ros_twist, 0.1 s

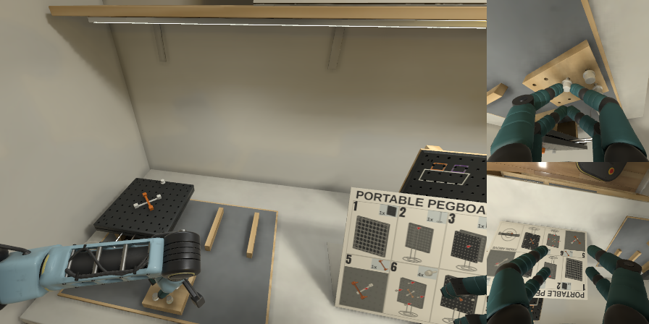R 382 -213 1155, 32 11 -94, -32 95 0, 55, tips 19 -36 131, 19 35 131, -19 36 131, -19 -36 131. L 364 315 918, 17 41 -89, -93 38 0, 7, tips 19 10 130, 19 -13 131, -19 -7 128, -19 5 128. Base. Head 21 34. Camera 135 32 1486, 77 30 -57, 36 -93 0

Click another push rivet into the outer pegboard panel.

right_twist: {linear: {x: 0.000, y: 0.000, z: 0.000}, angular: {x: 0.00, y: 0.00, z: 0.00}}
right_gripper: {position: 0.056}
right_thumb: {thumb_x: 0.000, thumb_y: 0.000, thumb_z: 0.000}
right_index: {index_x: 0.000, index_y: 0.000, index_z: 0.000}
right_middle: {middle_x: 0.000, middle_y: 0.000, middle_z: 0.000}
right_ring: {ring_x: 0.000, ring_y: 0.000, ring_z: 0.000}
left_twist: {linear: {x: -0.001, y: 0.003, z: 0.022}, angular: {x: 0.00, y: 0.00, z: 0.00}}
left_gripper: {position: 0.000}
left_thumb: {thumb_x: 0.000, thumb_y: 0.000, thumb_z: 0.000}
left_index: {index_x: 0.000, index_y: 0.000, index_z: 0.000}
left_middle: {middle_x: 0.000, middle_y: 0.000, middle_z: 0.000}
left_ring: {ring_x: 0.000, ring_y: 0.000, ring_z: 0.000}
cmd_vel: {linear: {x: 0.000, y: 0.000}, angular: {z: 0.00}}
head: {pan: 0.00, tilt: 0.00}
